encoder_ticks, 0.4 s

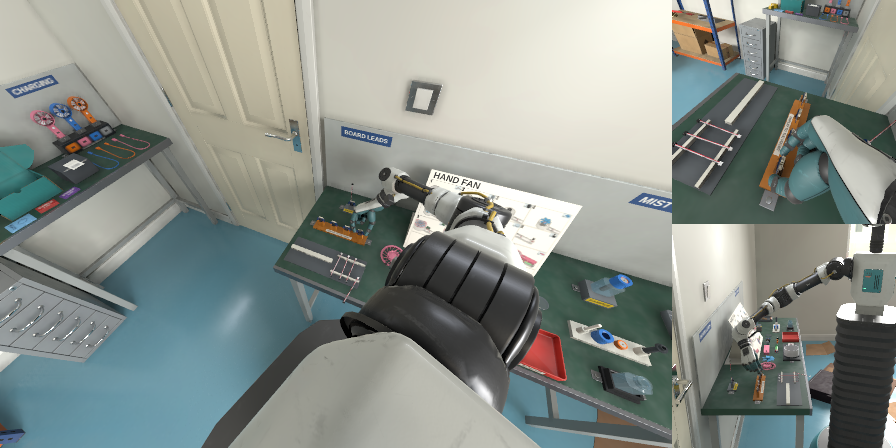R joints -8 60 70 109 -65 -44, 307 -494 853, -21 43 -88, 94 33 -6, 16, tips 16 25 125, 15 69 125, 6 43 69, -10 41 62, -21 40 56. Torso joints 444. Base. Head -48 52. Camera 41 -63 1540, 41 -45 -79, -74 -67 0
1957,2735,2846,3289,1309,1547,16,16,25,125,15,69,125,6,43,69,-10,41,62,-21,40,56,444,0,0,2048,1502,2640

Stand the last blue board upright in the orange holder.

1956,2731,2823,3325,1314,1497,1,16,28,124,15,66,124,6,44,69,-10,41,62,-21,40,55,444,0,0,2048,1502,2640
